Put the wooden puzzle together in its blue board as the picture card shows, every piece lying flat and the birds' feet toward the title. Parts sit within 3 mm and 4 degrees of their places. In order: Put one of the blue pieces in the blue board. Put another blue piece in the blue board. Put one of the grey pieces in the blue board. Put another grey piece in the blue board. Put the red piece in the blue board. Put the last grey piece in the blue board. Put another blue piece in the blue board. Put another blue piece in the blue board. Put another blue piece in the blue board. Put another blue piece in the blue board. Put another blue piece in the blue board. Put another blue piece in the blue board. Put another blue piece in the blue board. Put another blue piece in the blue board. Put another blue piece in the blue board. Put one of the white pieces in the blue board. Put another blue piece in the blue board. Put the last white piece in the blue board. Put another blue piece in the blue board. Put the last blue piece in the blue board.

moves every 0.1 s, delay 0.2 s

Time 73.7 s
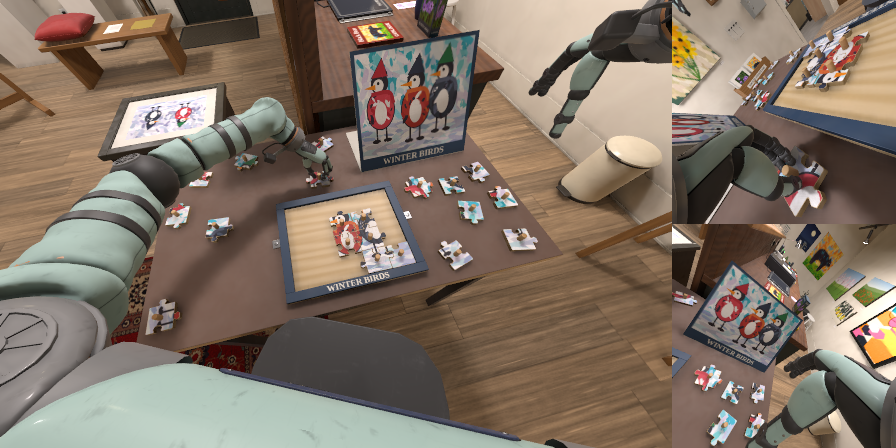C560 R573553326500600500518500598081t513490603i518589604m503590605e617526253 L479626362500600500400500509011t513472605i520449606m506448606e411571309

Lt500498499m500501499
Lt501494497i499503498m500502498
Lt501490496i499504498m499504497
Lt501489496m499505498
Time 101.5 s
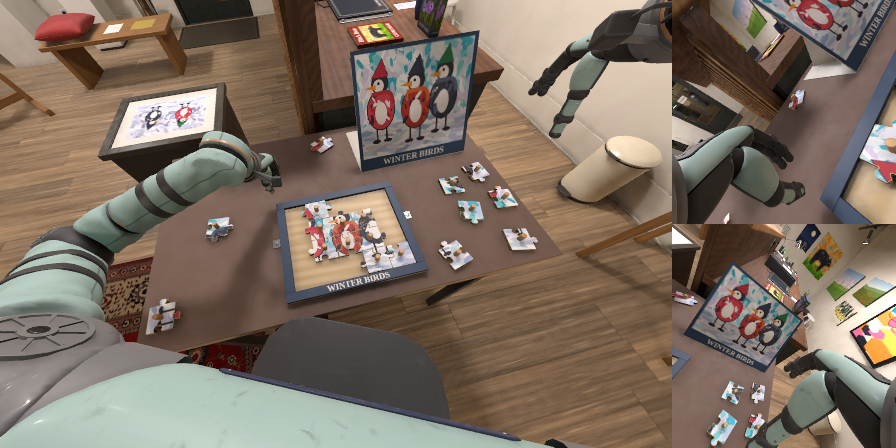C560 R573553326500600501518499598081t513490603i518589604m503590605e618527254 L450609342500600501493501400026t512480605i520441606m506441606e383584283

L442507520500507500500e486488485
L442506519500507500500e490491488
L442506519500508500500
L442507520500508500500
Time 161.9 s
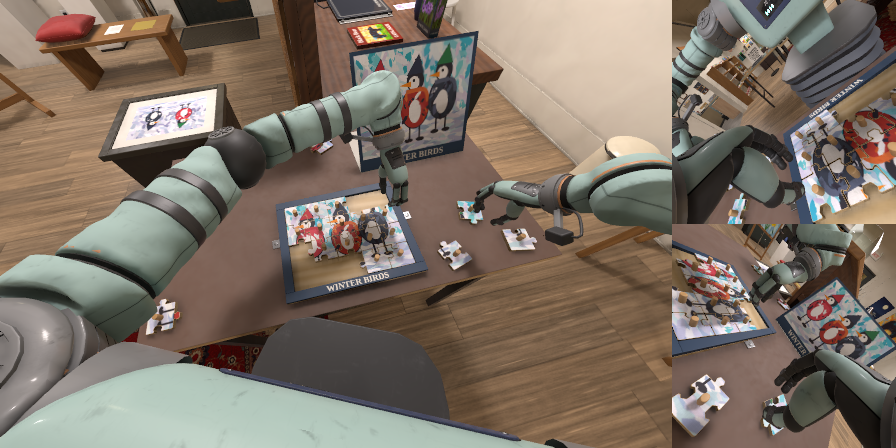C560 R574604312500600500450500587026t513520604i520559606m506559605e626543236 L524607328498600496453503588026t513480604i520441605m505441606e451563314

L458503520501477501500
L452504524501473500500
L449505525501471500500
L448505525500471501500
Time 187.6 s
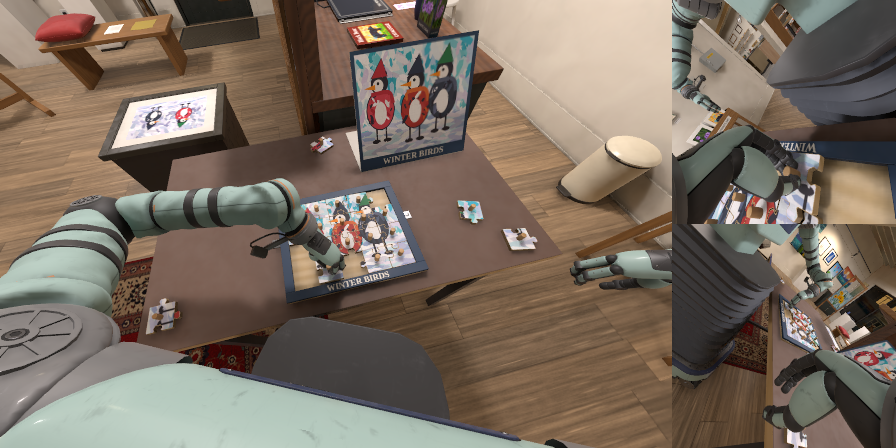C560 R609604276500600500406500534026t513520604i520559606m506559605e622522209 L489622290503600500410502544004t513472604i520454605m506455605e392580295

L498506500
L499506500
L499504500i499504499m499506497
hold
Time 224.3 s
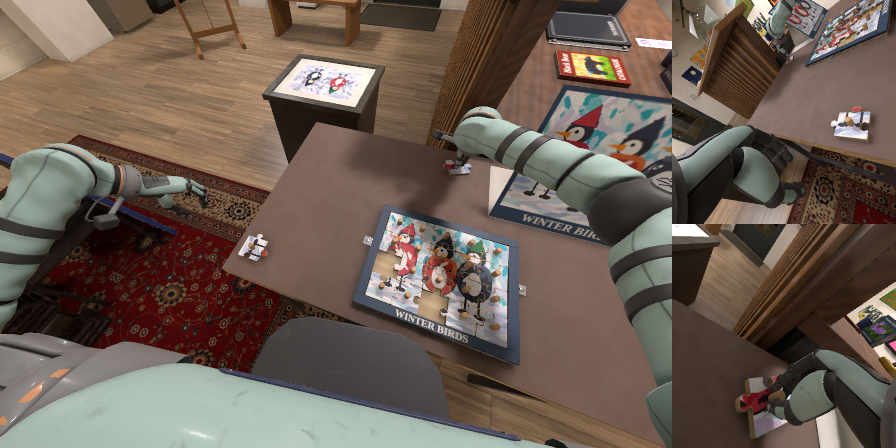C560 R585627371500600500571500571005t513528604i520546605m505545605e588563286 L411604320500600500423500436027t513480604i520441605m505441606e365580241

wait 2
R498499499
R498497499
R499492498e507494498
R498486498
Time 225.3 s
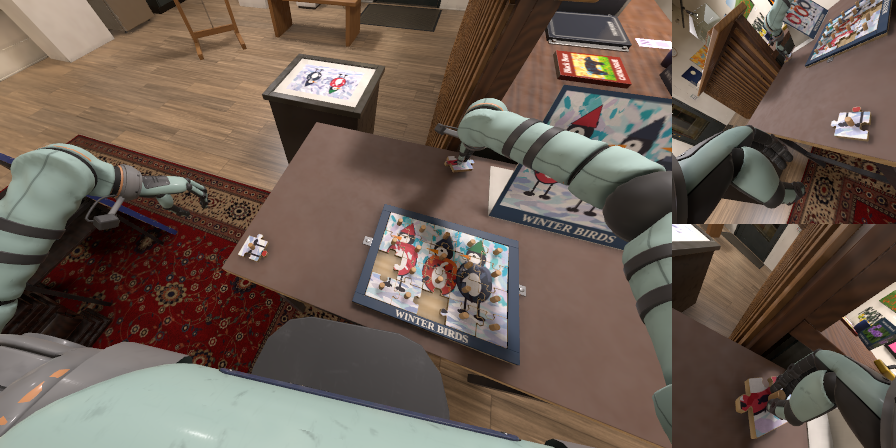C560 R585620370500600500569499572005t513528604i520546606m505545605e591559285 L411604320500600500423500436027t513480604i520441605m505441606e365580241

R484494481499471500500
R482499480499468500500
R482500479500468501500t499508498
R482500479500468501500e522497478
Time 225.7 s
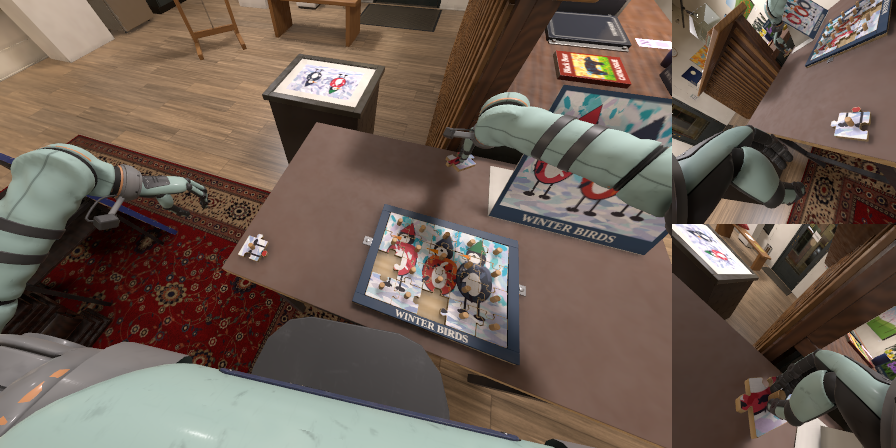C560 R580614364501600500540499592005t513529604i520546606m506545605e601555278 L411604320500600500423500436027t513480604i520441605m505441606e365580241

R482501479499468500500
R482501479499468501500
R481501479500467501500
R481501479500467501500
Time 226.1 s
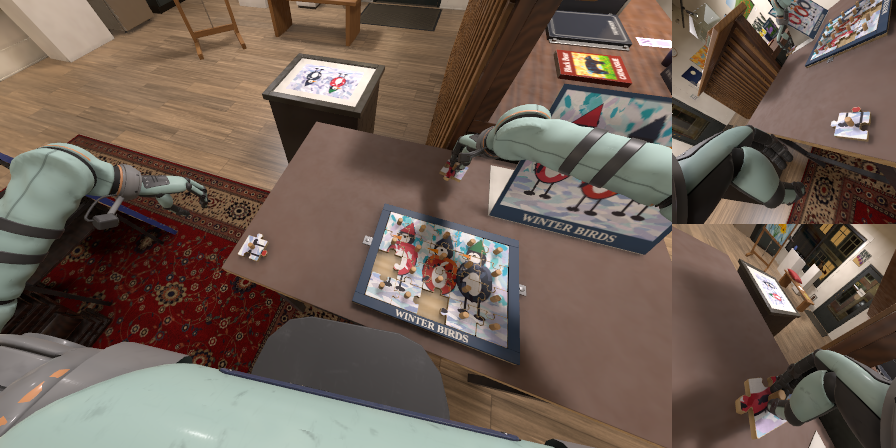C560 R573613355501600500492500600005t513529604i520546606m506546605e609553271 L411604320500600500423500436027t513480604i520441605m505441606e365580241

R482501479499468500500
R482500479499468500500
R482501479500468501500
R481501479500468501500
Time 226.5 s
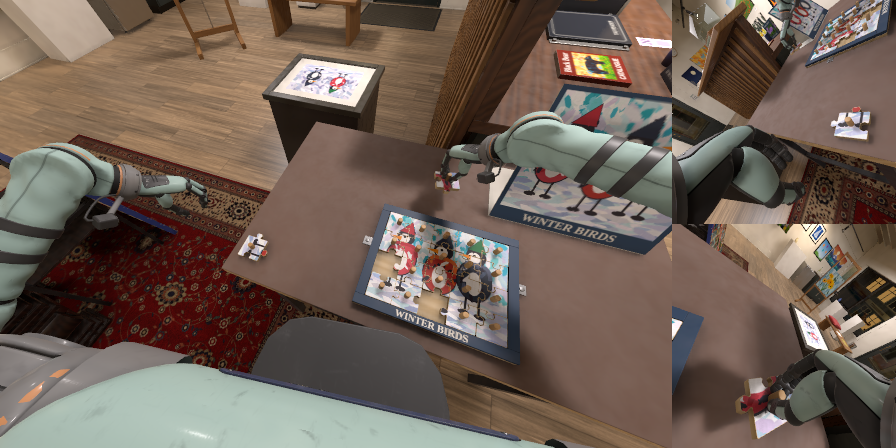C560 R565613346501600500446500584005t513529604i520546606m506546605e612553267 L411604320500600500423500436027t513480604i520441605m505441606e365580241

R481501479499468500500
R481501479499467500500
R481501480499467501500
R481501479499468501500
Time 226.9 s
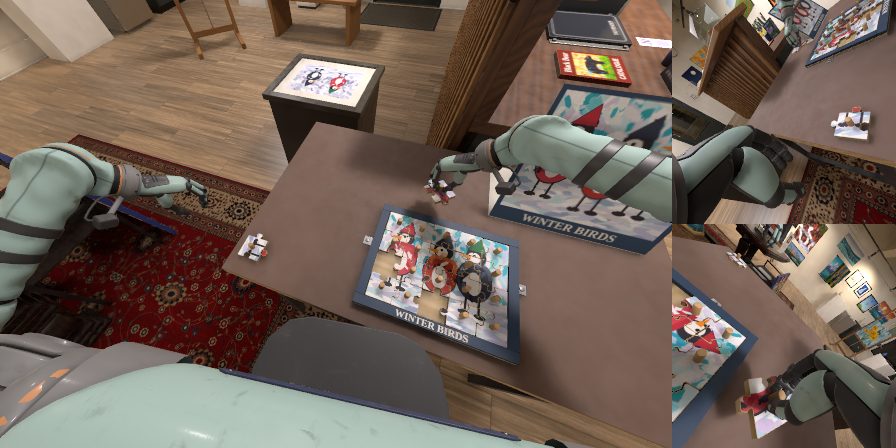C560 R558613337501600500413501549005t513529604i520546606m506546605e612556267 L411604320500600500423500436027t513480604i520441605m505441606e365580241

R482501479500468500500
R482501480500468500500
R482501480499468500500e492502508
R482501479499468500500
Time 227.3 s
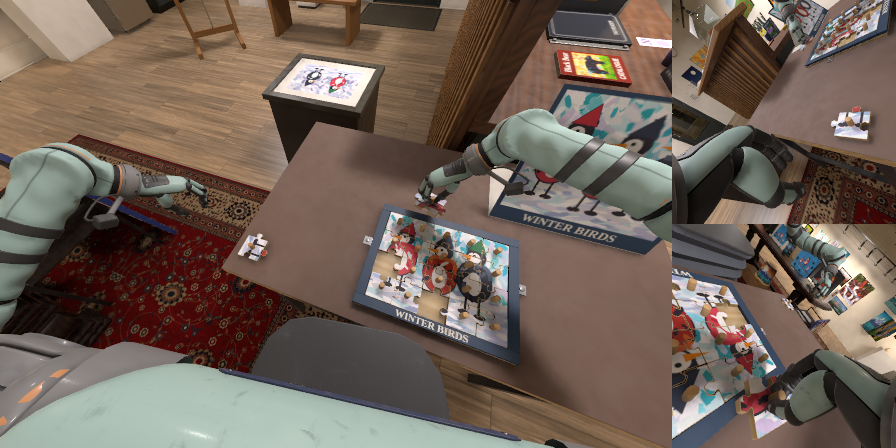C560 R551613328500600501400500502005t513529604i520546606m506546605e608560270 L411604320500600500423500436027t513480604i520441605m505441606e365580241

R482500479500468500500
R482500480500468500500
R482500480499468499500
R482501479499469499500
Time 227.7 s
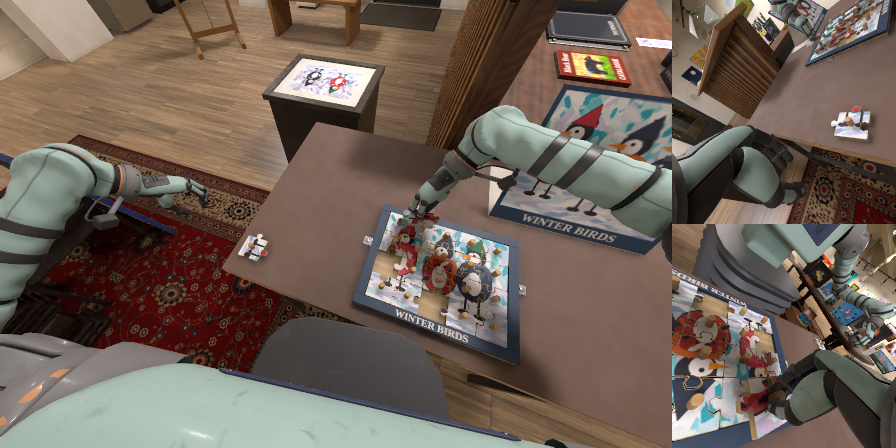C560 R544614319500600501411500454005t513529604i520546606m506546605e603561276 L411604320500600500423500436027t513480604i520441605m505441606e365580241

R482501479500469500500
R482501480500468500500
R483500480499468500500
R483500479499469500500
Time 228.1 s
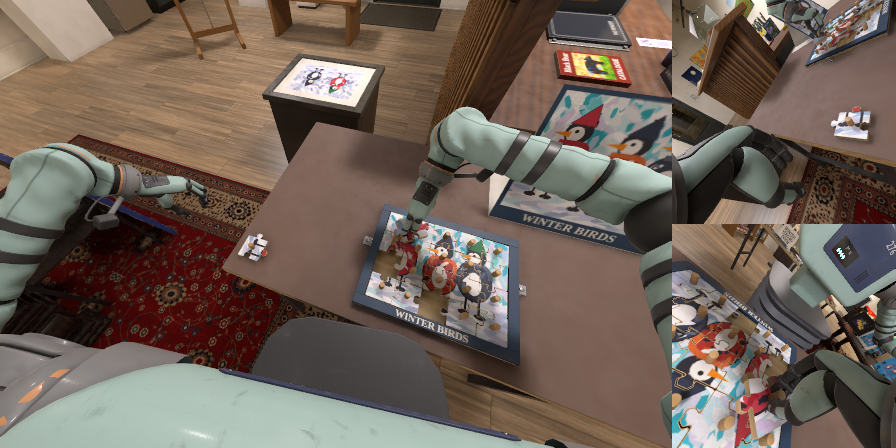C560 R536614310500600501444500417005t513529604i520546606m506546605e595561282 L411604320500600500423500436027t513480604i520441605m505441606e365580241

R482501480500469500500t501508498m499496498
R482501480500469500500
R484500482500471499500
R486501484500475500500
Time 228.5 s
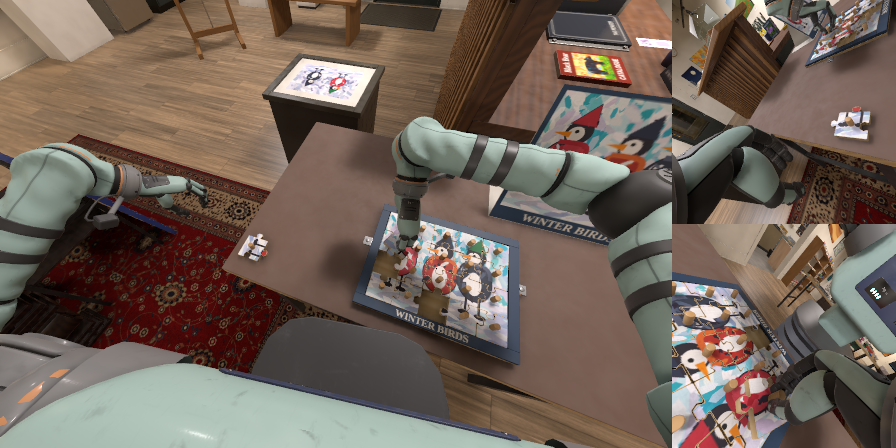C560 R529614301500600500490500401005t513529604i520546606m506546605e586560288 L411604320500600500423500436027t513480604i520441605m505441606e365580241

R489504488500482500500
R493507491500489500500
R496514495500495500500
R498519499
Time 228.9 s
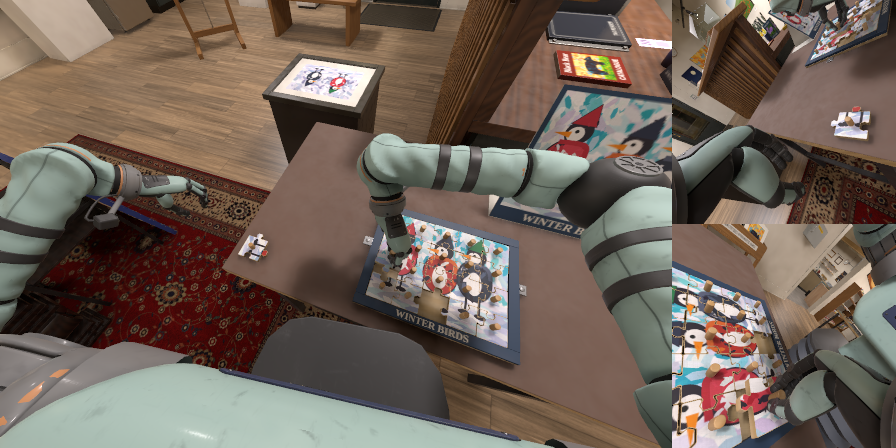C560 R524614294500600500527500404005t513529604i520546606m505546605e577560292 L412604320500600500423500436027t513480604i520441605m505441606e365580241

R499513500500500500500
hold
hold
hold
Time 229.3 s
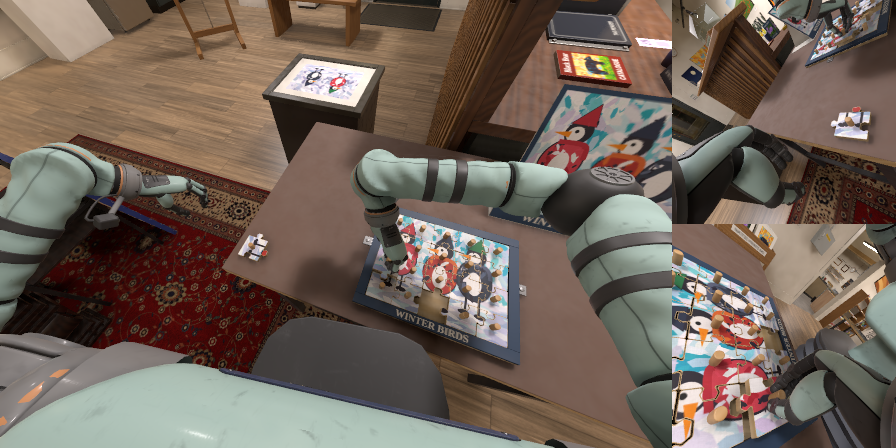C560 R523620293500600500532500405005t513529604i520546606m505546605e575564291 L412604320500600500423500436027t513480604i520441605m505441606e365580241

hold
R499501500
R499501501
hold
hold
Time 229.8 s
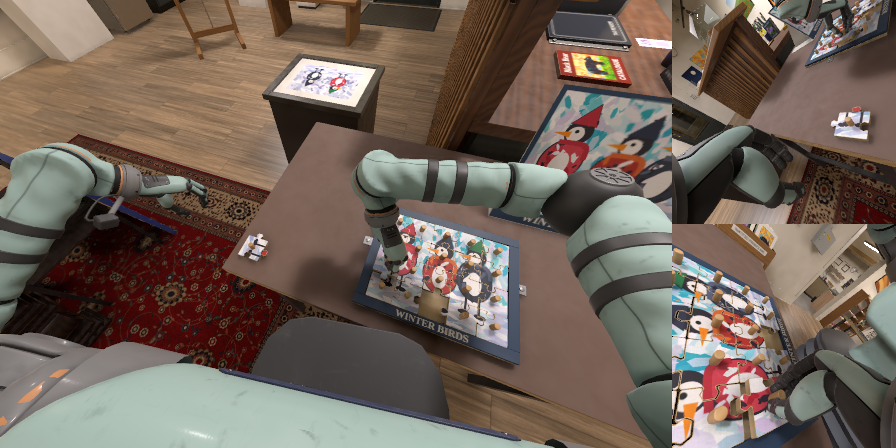C560 R523620293500600500532500405005t513529604i520546606m505546605e576564291 L412604320500600500423500436027t513480604i520441605m505441606e365580241

hold
R499504500498499499500
R499506501496499499500
R499505501497499500500
R499504500
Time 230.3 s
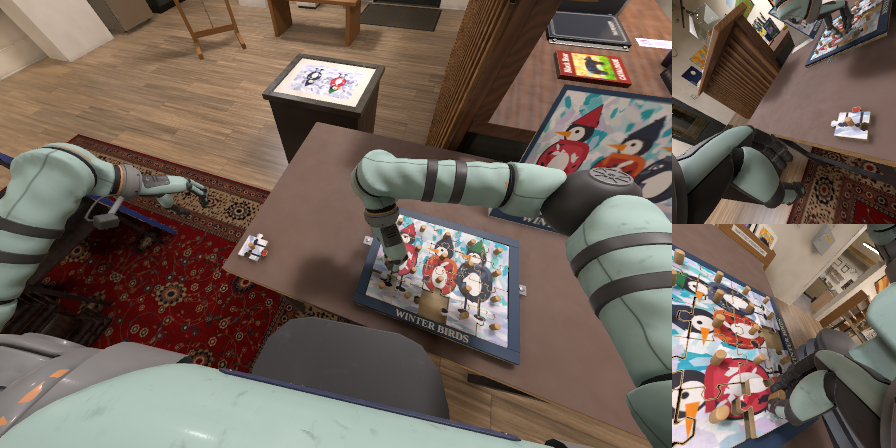C560 R523621293500600499533499405005t513529604i520546606m505546605e575564291 L412604320500600500423500436027t513480604i520441605m505441606e365580241

R499505500
R499505500
R499505500
R498505499
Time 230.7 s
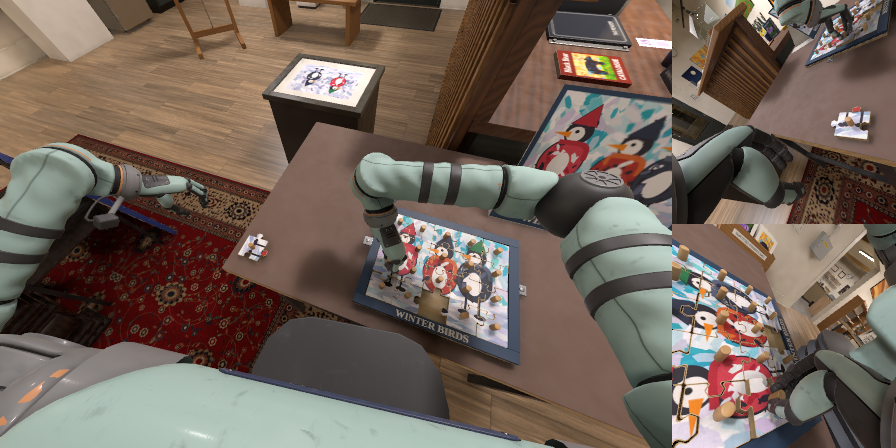C560 R524623294500600496533496406005t513529604i520546606m505546605e574566291 L412604320500600500423500436027t513480604i520441605m505441606e365580241

R498503499t499508497i499495498m500497499
hold
R499501500
hold
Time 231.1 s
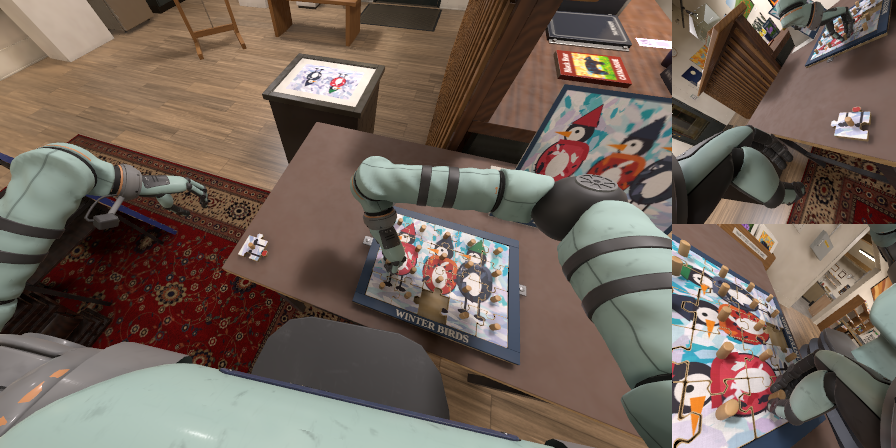C560 R523624293500600496533496406005t513529604i520546606m505546605e574567291 L412604320500600500423500436027t513480604i520441605m505441606e365580241

hold
Rt500505499i500497499m500498499
R498501500500501500500t500501500i500499500m500499500
Rt500499500i500501500m500501500
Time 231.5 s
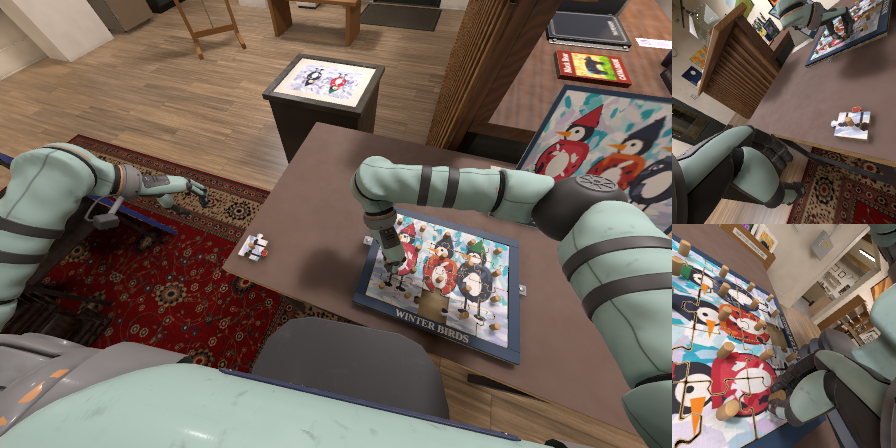C560 R524625294500600496533496406005t512529604i520546605m505546606e574567291 L412604320500600500423500436027t513480604i520441605m505441606e365580241

Rt500499500i499502500m500502500
R499500500t500498500i500502500m500502500
R499498499t500498500i500503500m500503500 L495501497
R499489499t500493500i500509500m500509500 L480501483
R498481500t500492500i500510500m500511500 L464501469
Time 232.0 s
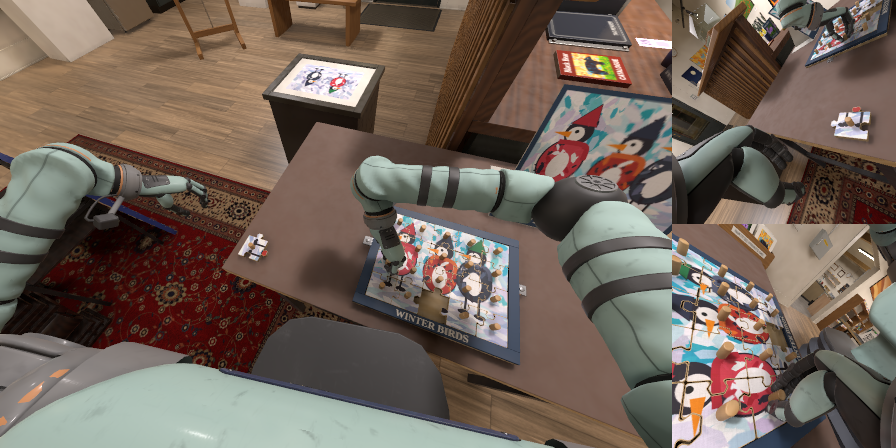C560 R523624294500600496533496406009t512527604i520548606m505548606e574567291 L412604320500600500423500436027t513480604i520441605m505441606e365580241

R493477500500504499500t500495500 L459501464
R486479501500510499500 L462502467e503497466
R478488504500517499500 L477502481
R471497505500524499500
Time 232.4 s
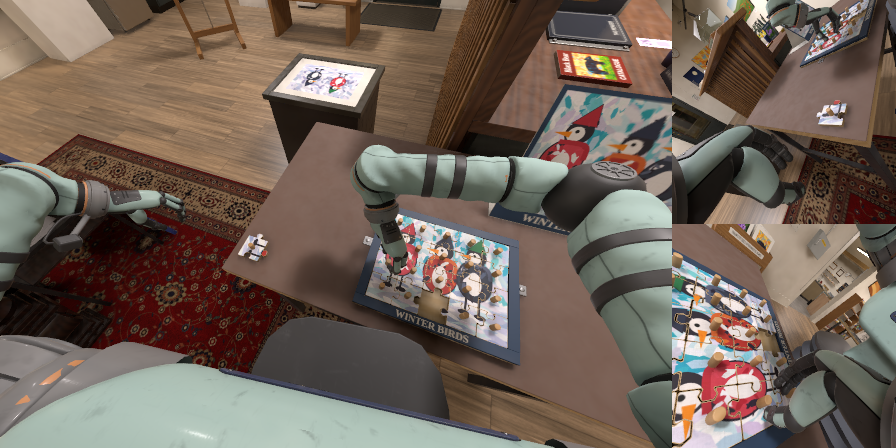C560 R523617294501600496530496405026t512520604i520558606m505558606e574561292 L399604309500600501423501436027t513480604i520441605m505441606e366580227

R466501506500529499500m500500499 L497502500
R463501506501531500500 L498501500
R463501505501531500500
R462501505501532499500
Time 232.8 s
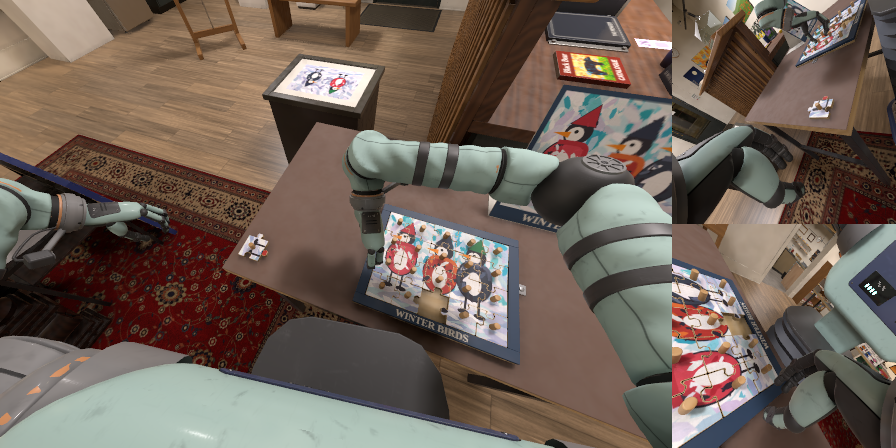C560 R511614296501600496496496400027t512519604i520559606m505559605e570561294 L394604305500600500423500436027t513480604i520441605m505441606e367580222

R462501505501532499500t501500500
R462501505501532500500
R462502506501532500500
R462501506502532500500
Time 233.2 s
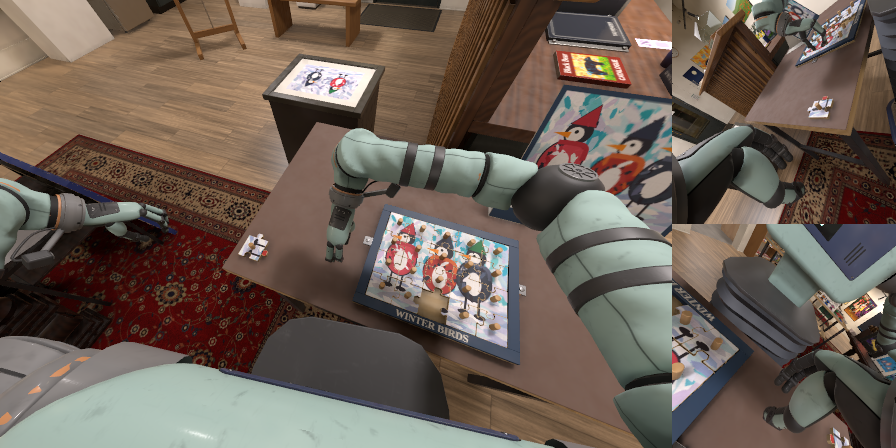C560 R495614298501600497450498413027t512519604i520559606m505559605e566565294 L394604304500600500423500436027t513480604i520441605m505441606e367580222

R462501505502532500500
R462501505501532500500
R462501505501532501500
R462501505502533501500
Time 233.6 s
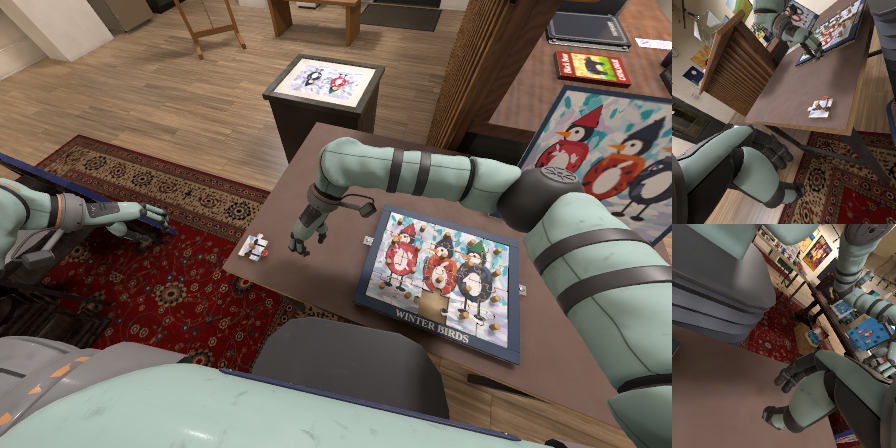C560 R479614300501600498415500447027t513519604i520559606m505559605e561566294 L394604304500600500423500436027t513480604i520441605m505441606e367580222

R462501505502532500500
R461501505501532500500e485494502
R461501505501532501500
R462501505501531501500
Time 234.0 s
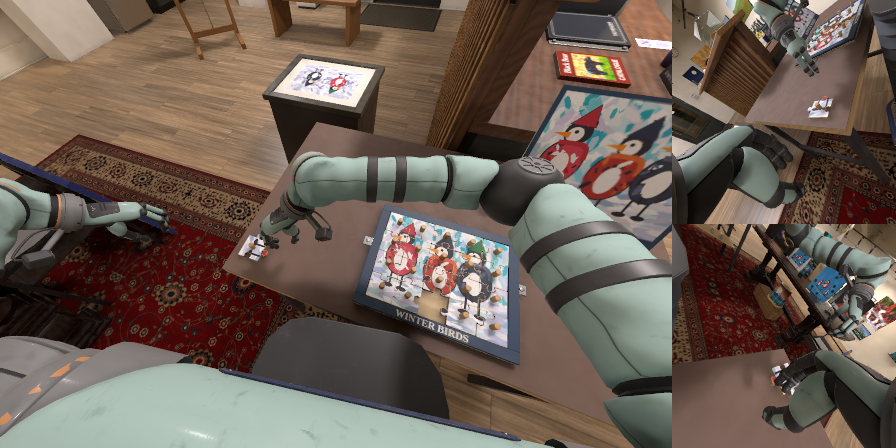C560 R462614303501600499400501493027t513519604i520559606m505559605e552562296 L394604304500600500423500436027t513480604i520441605m505441606e367580222

R465501505502529500500
R469502505502526500500
R477504504501520500500
R485506502501513500500e494498498
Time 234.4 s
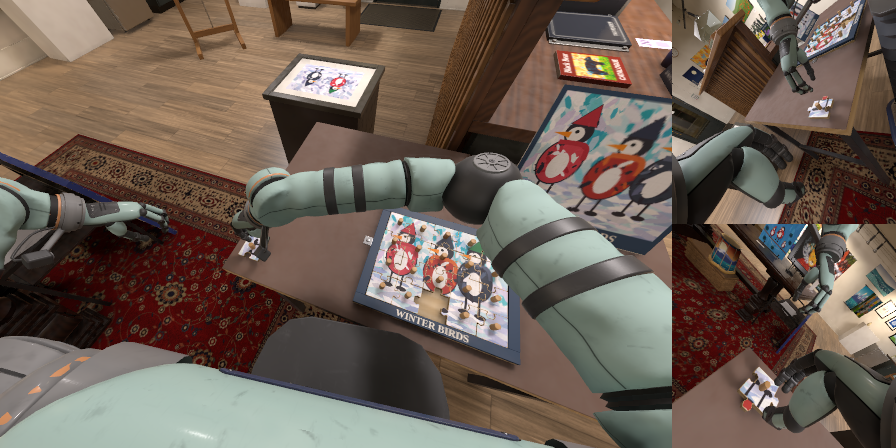C560 R447614305500600499408501539027t513519604i520559606m505559605e537560294 L394604304500600500423500436027t513480604i520441605m505441606e367580222

R492505501e502496501
hold
R498502500501500500500
hold
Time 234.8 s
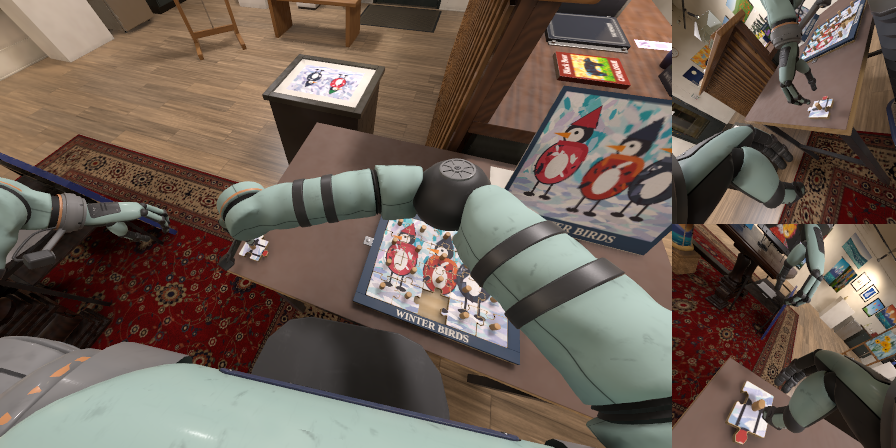C560 R440615306500600499418500557027t513519604i520559606m505559605e529560292 L394605305500600500423500436027t513480604i520441605m505441606e367580222

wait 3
L498502499
R498502501
hold
hold
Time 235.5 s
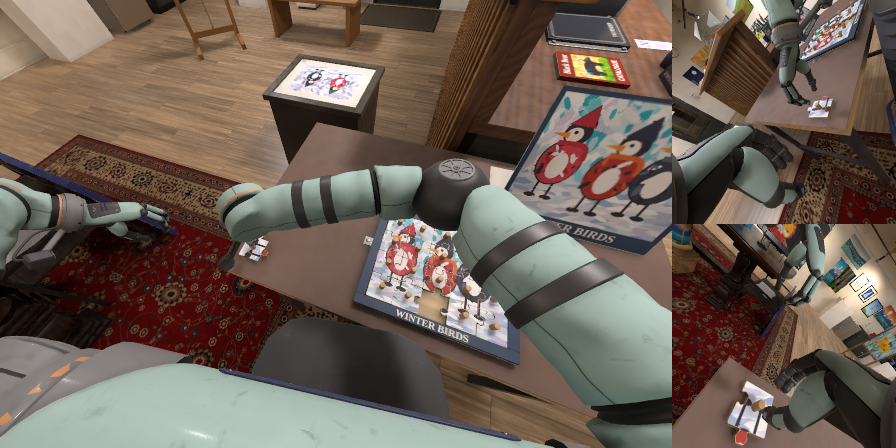C560 R440615306500600500418500557027t513519604i520559606m505559605e529560292 L394605305500600500423500436027t513480604i520441605m505441606e367580222

hold
R498516500e508497503
R498529500e506502502
R498527501
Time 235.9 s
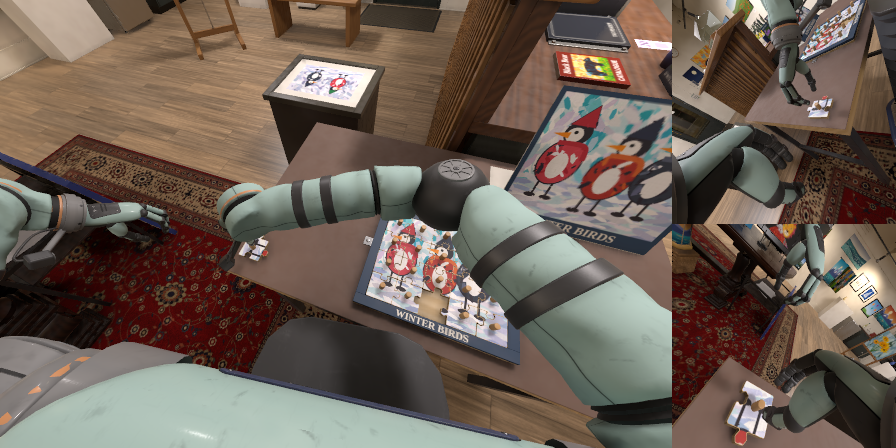C560 R440617306500600500418500557027t513519604i520559606m505559605e529560292 L394605304500600500423500436027t513480604i520441605m505441606e367580222

R499519501
R499511500
hold
hold
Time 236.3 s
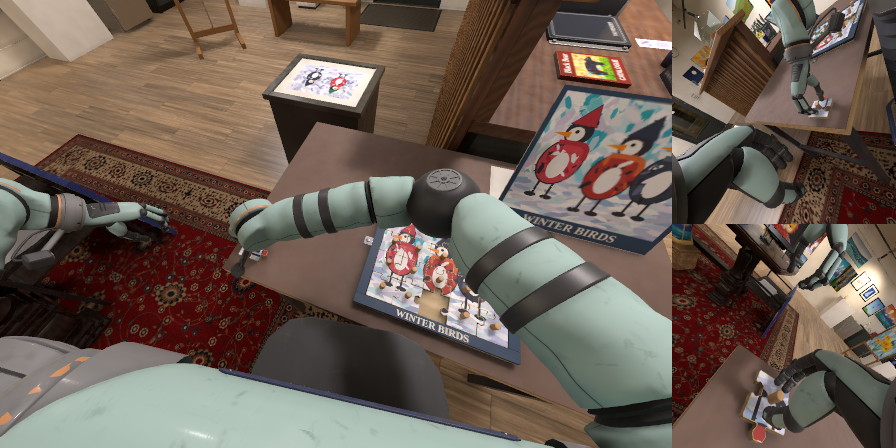C560 R440626306500600500418500557027t513519604i520559606m505559605e527563291 L394604304500600500423500436027t513480604i520441605m505441606e367580222

hold
Rt500504500i500494499m500496500
R498501501
Rt500504500i500494500m500496500
Rt500504500i500496500m500496500
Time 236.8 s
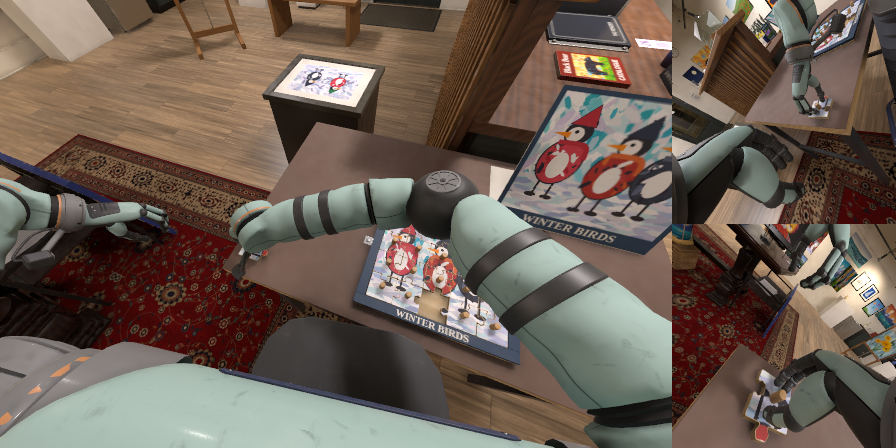C560 R440627306500600500418500557023t513521604i520556605m505557605e527563291 L394604304500600500423500436027t513480604i520441605m505441606e367580222

Ri500496500m500496500
Rt500503500i500495500m500496500
Rt500504500i500495500m500496500
Ri500495500m500496500
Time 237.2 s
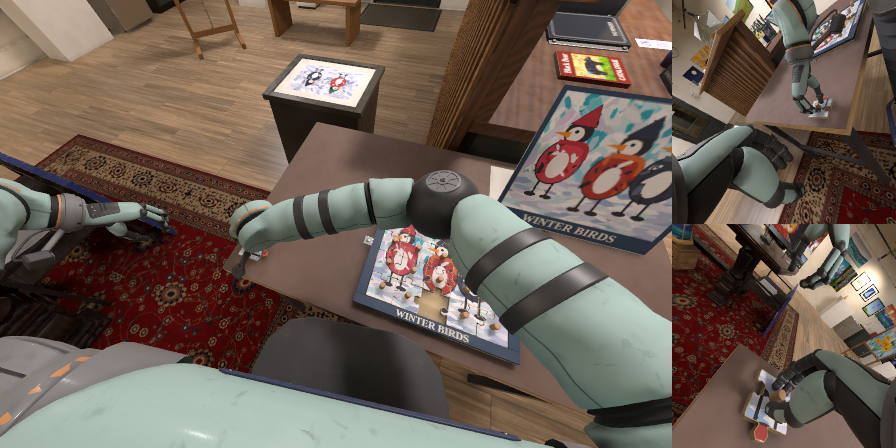C560 R440627306500600500418500557014t513525604i520550605m505552605e527563291 L394604304500600500423500436027t513480604i520441605m505441606e367580222

Rt499504500i500495500m500496500
Rt499500500m500496500
Rt500502499i499499499m500500499
Rt501506498i499498499m500498499
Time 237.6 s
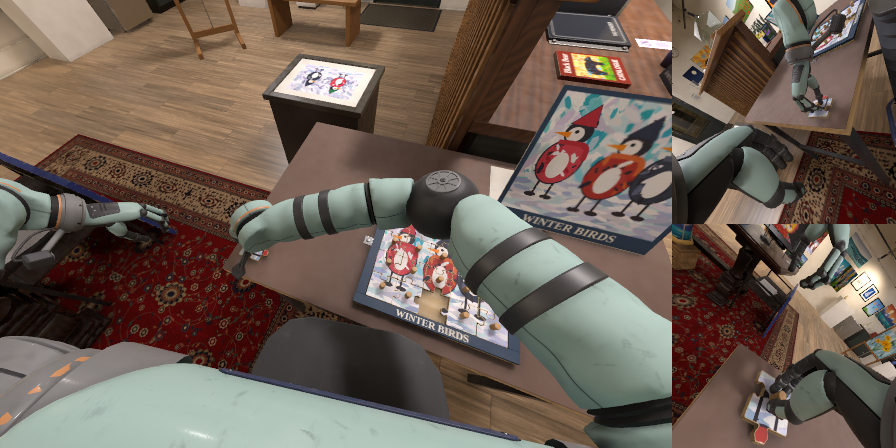C560 R440627306500600500418500557006t513528605i521545606m505548605e527563291 L394604304500600500423500436027t513480604i520441605m505441606e367580222

Rt501511496i499497498m500497498
Rt501509497
Ri499496498m500496498
Ri499496499
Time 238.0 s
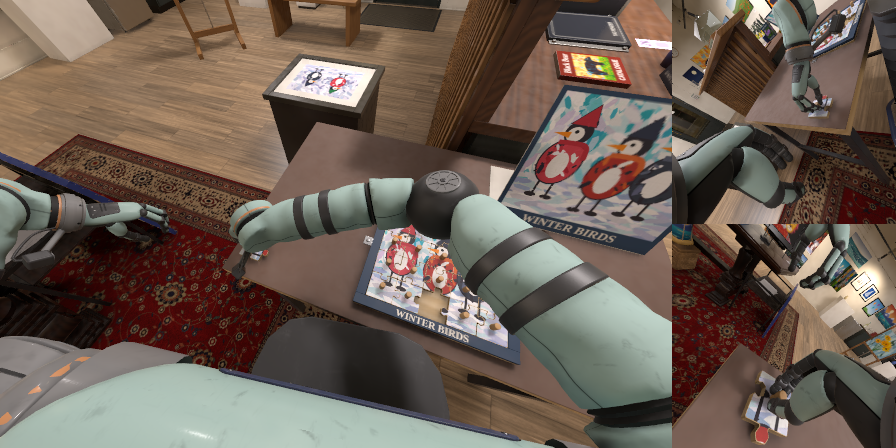C560 R440627306500600500418500557004t513530604i520544605m506548605e527563291 L394604304500600500423500436027t513480604i520441605m505441606e367580222

hold
hold
R498500500
R498498500
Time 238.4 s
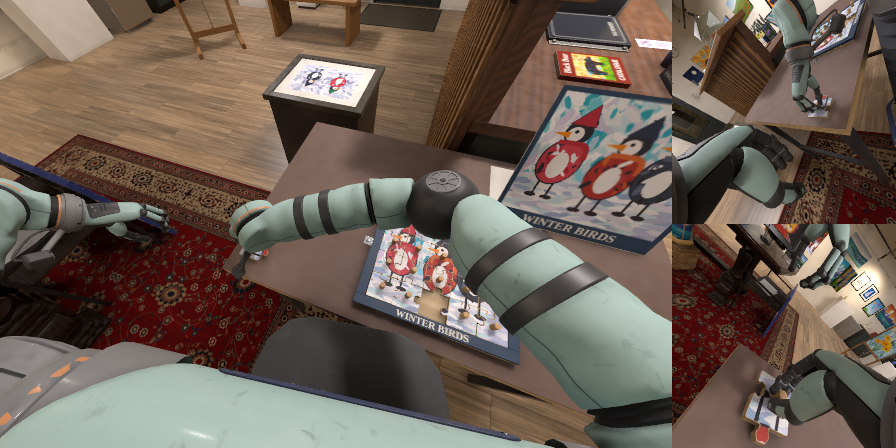C560 R440627306500600500418500557004t513530604i520544605m506548605e527563291 L394604304500600500423500436027t513480604i520441605m505441606e367580222

R498494500
R499488500
R507481498500497500500
R517476494500492499500
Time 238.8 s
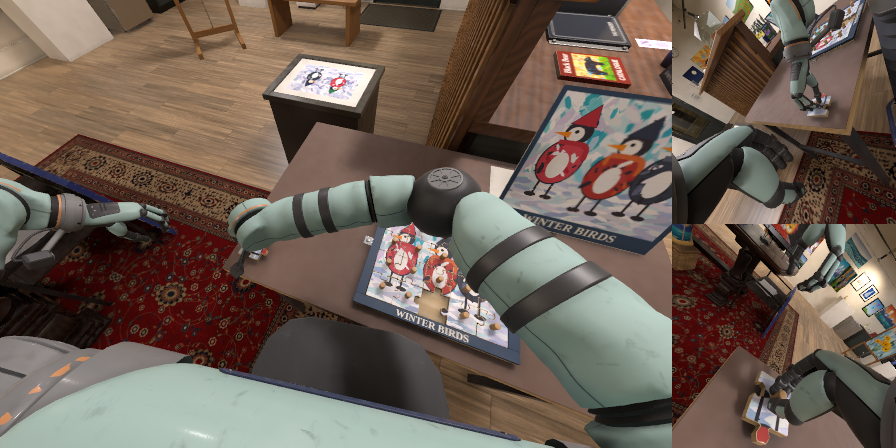C560 R440624306500600500418500557004t513530604i520544605m506548605e528562291 L394604304500600500423500436027t513480604i520441605m505441606e367580222

R530480489499486499500
R542487485499482500500
R551494482500478500500
R555499480500476499500e569487501
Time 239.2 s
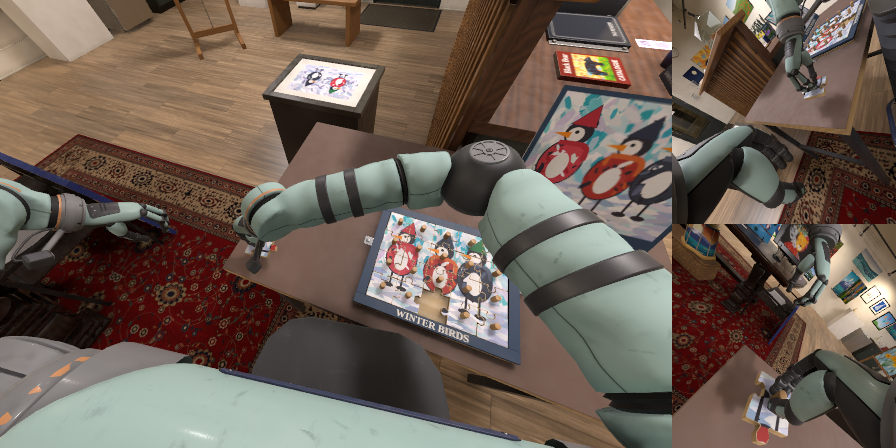C560 R451615303500600500410500544004t513530604i520544605m506548605e538556295 L394604304500600500423500436027t513480604i520441605m505441606e367580222

R556501479499475499500
R556502479499475499500
R556502479499476499500
R556501479499476499500
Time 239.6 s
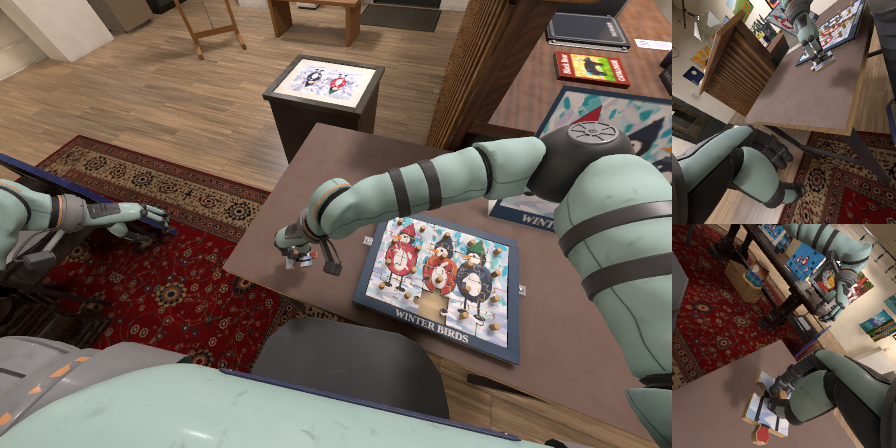C560 R475614294500600501400500510004t513530604i520544605m506548605e562551297 L394605304500600500423500436027t513480604i520441605m505441606e367580222

R556501479499475499500
R556502479499475499500
R556501479499475499500
R556501479499475499500
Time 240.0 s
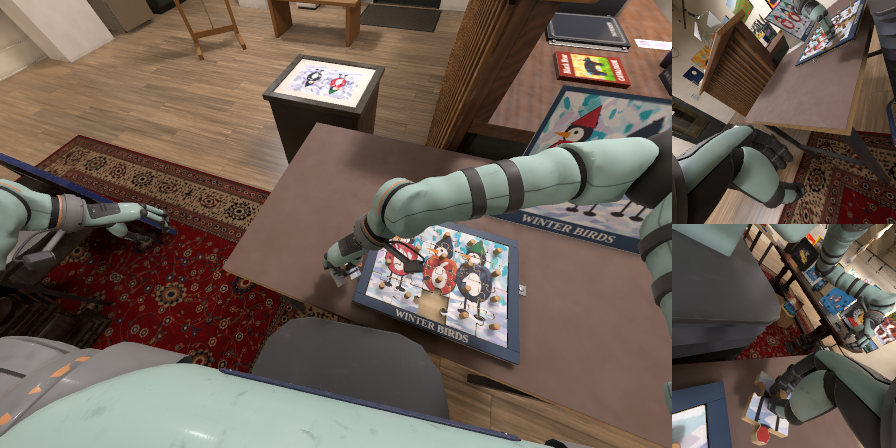C560 R501614286500600501404500473004t513530604i520544605m506548605e585547290 L394605304500600500423500436027t513480604i520441605m505441606e367580222

R555501478499475499500
R554501479499475499500
R551501481499477499500
R545502483499480499500
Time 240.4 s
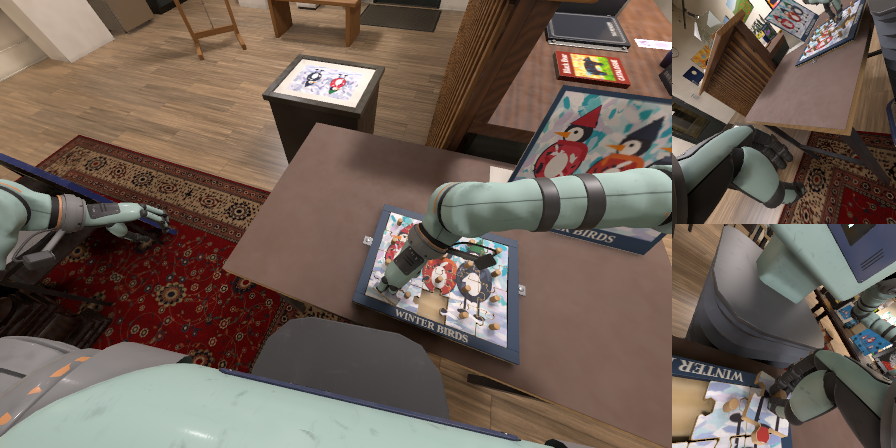C560 R526614277499600501420500440004t513530604i520544605m506548605e603547277 L394605305500600500423500436027t513480604i520441605m505441606e366580222

R533504486499485499500
R521508491499491499500m499495498
R510515495499495499500
R502519498
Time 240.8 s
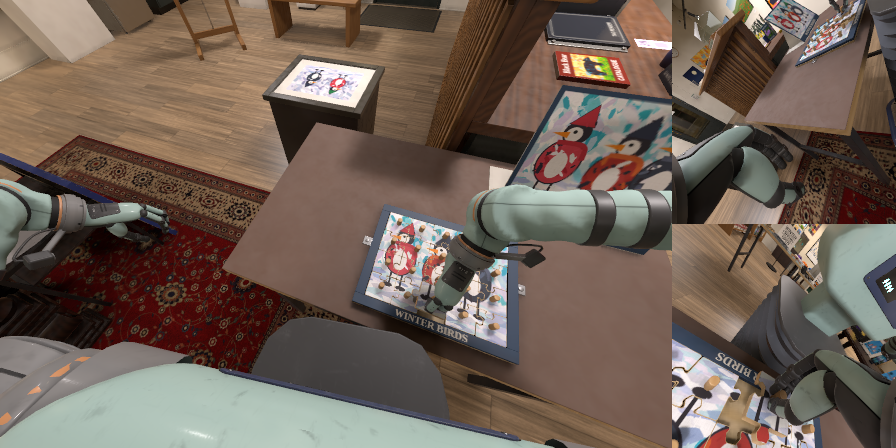C560 R543615271499600500438500421004t513530604i520544605m506548605e614545266 L394605305500600500423500436027t513480604i520441605m505441606e366580222

R499513500500500499500
hold
R498501499
hold
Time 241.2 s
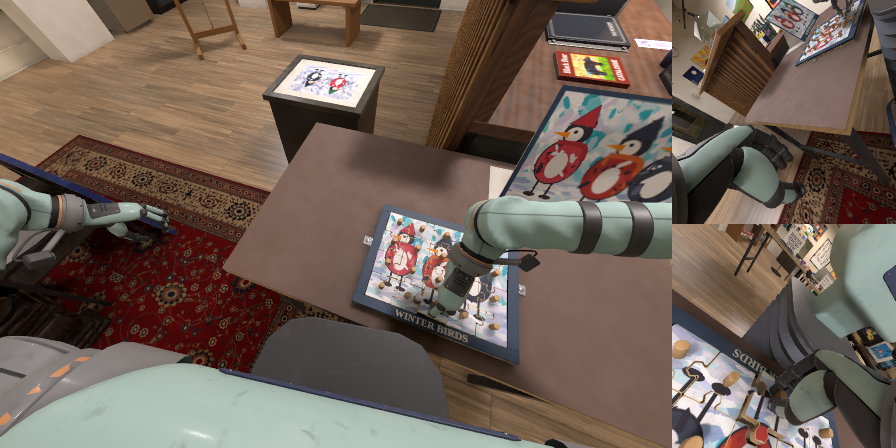C560 R546621270500600500441500420004t513530604i520544605m505548605e614549265 L394605305500600500423500436027t513480604i520441605m505441606e366580222

hold
R499503500499497500500
R499505501498495500500
R499505501498496500500
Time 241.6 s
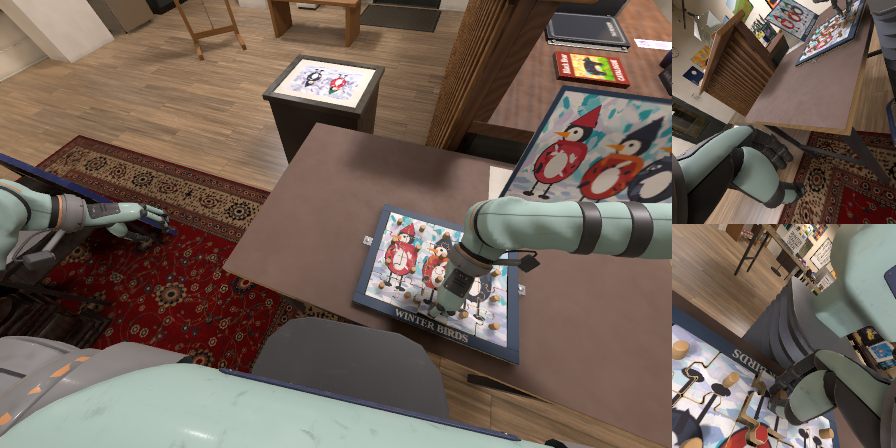C560 R546621270500600500441500419003t513530604i520544605m505548605e614549265 L394605305500600500423500436027t513480604i520441605m505441606e366580222

R499504500
R498504499
R498505499
R499506499
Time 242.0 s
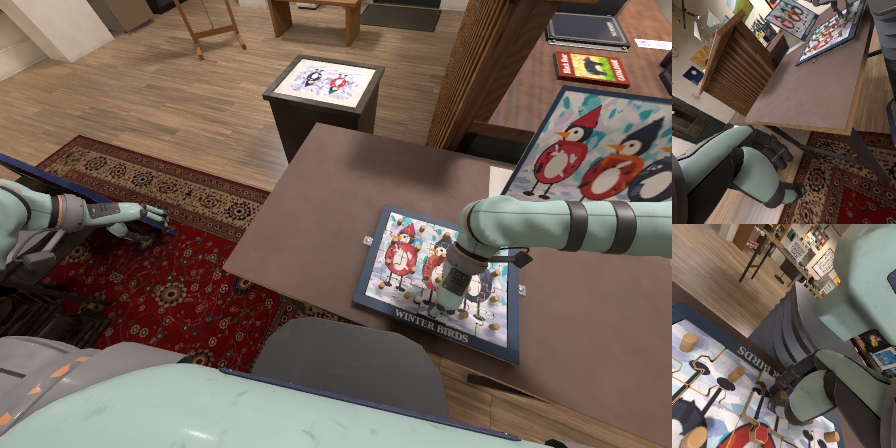C560 R546623270500600497445498417003t513530604i520544605m505548605e613550266 L394605305500600500423500436027t513480604i520441605m505441606e366580222

R499506499
hold
R498501500
hold
